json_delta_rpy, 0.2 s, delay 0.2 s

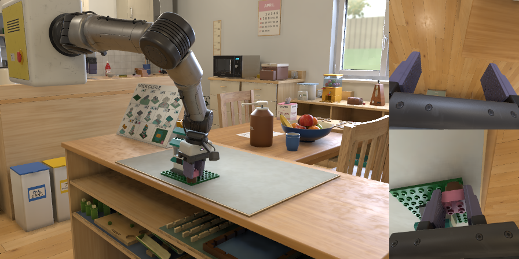R 294 -445 49, -1 16 -99, -100 -7 0, 31. L 373 525 333, 0 0 -100, 0 -100 0, 94. Base. Camera -397 -1330 413, 61 77 -20, 78 -62 -1

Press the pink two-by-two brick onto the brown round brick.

{"right": {"position": {"x": 0.4, "y": 0.0, "z": 0.3}, "grip": 0.46}}
